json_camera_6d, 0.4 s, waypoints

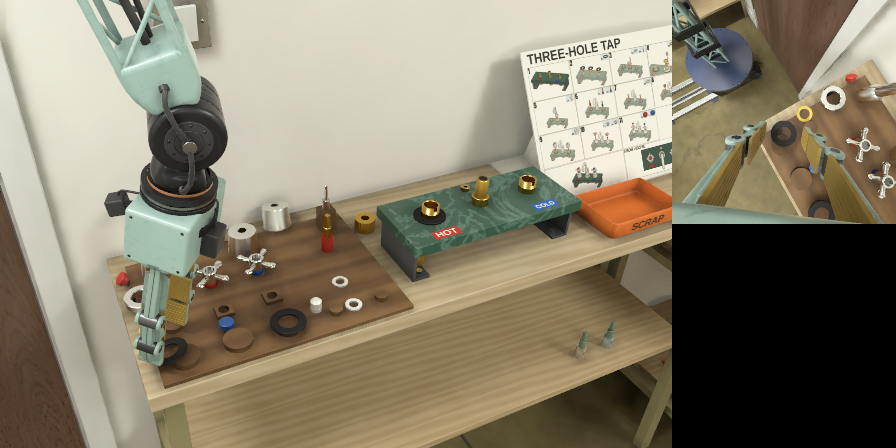R -241 147 947, -22 77 60, 23 -55 80, 70. Camera 720, 1 -82 -57
{"arm": {"position": [-0.241, 0.147, 0.947], "rotation": [-0.948, -0.313, 0.052, 0.227, -0.555, 0.801], "gripper": 0.070}}

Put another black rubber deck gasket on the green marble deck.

{"arm": {"position": [-0.246, 0.164, 0.961], "rotation": [-0.949, -0.312, 0.053, 0.227, -0.556, 0.799], "gripper": 0.070}}
